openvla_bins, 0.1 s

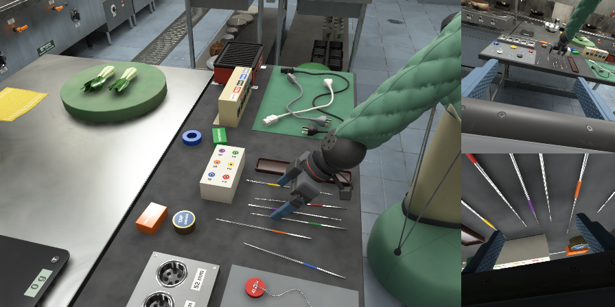R 118 106 857, -54 56 63, -22 62 -75, 104. L 818 124 390, -97 -5 25, 23 -61 76, 110. Camera 677, -1 -77 -63

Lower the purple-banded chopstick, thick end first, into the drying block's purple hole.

128 129 129 128 128 128 169 128 128 128 128 128 128 255
